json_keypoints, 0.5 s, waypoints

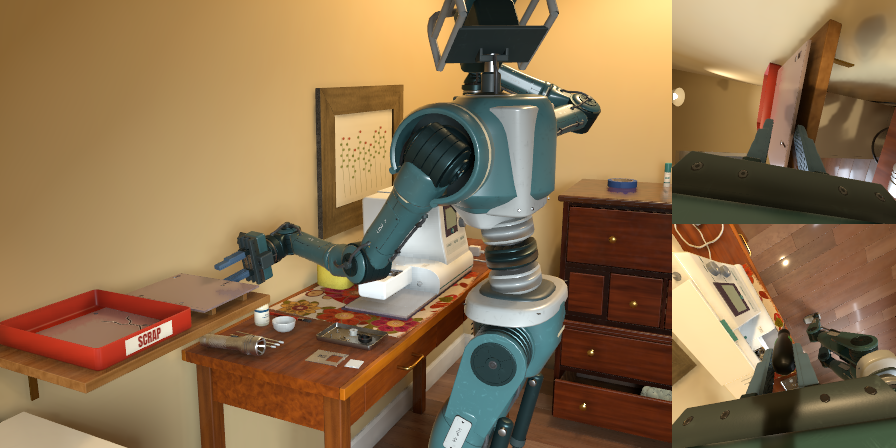R 212 -450 1205, 0 0 -100, -97 24 0, 25. L 554 216 958, 23 95 -20, -4 -20 -98, 30. Base. Camera -393 1353 1382, 49 -85 -21, -87 -50 -2
{"right": {"points": [213.0, -449.9, 1324.9, 234.5, -455.6, 1204.8, 190.5, -444.9, 1205.0]}, "left": {"points": [527.0, 101.6, 982.8, 553.1, 210.9, 933.8, 555.2, 220.9, 983.2]}, "base": [0.0, 0.0, 0.000]}

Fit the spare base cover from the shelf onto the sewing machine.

{"right": {"points": [213.2, -449.7, 1324.9, 222.5, -452.5, 1204.9, 202.8, -447.7, 1205.0]}, "left": {"points": [530.0, 107.0, 966.5, 556.3, 221.3, 936.1, 557.1, 225.0, 969.7]}, "base": [-0.1, 0.1, 0.000]}
